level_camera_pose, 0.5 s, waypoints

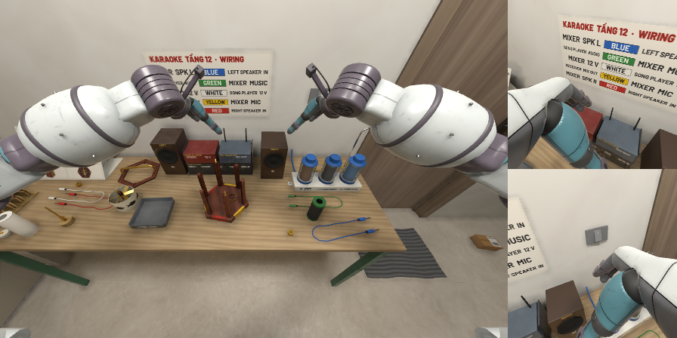R 175 311 555, -43 82 36, 64 0 77, 119, tips 21 -14 152, 29 127 154, 6 125 155. L -170 315 558, 43 82 36, 64 0 -77, 119, tips 21 14 152, 30 -130 154, 6 -130 154. Base. Head 0 45. Camera 743, 0 71 71, 100 0 0
R544578389457582536564500577119t500500500i500500500m500500500 L457579390543582536564500423119t500500500i500500500m500500500 B500500500 E500500

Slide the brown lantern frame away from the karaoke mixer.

R537583386458585532558498581104t500510501i500491500m500493499 L455582389544584532557501418107t500491501i500510501m500511500
